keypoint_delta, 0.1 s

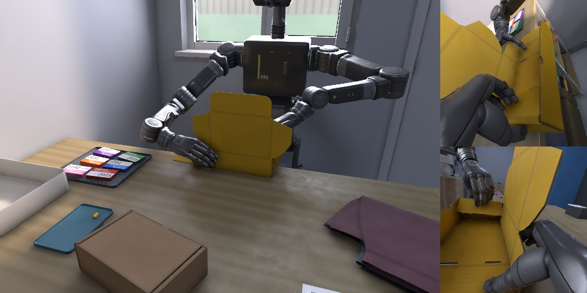R -52 492 1017, 64 76 11, 61 -42 -67, 88, tips 34 -3 124, 21 100 126, 4 100 125, -12 100 122, -28 100 105. L 192 449 1022, -14 98 -13, 98 15 11, 43, tips 15 -17 125, 21 -72 126, 4 -77 125, -12 -71 121, -28 -75 109. Base. Camera 1321, 0 40 92, 100 0 0

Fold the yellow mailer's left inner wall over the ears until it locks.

R499512504495506501506496494t480486496i501499500m500499500r500500500l500500499 L493507485500499506507503523t501499499i500504499m500504500r500501500l500504500 B500500500
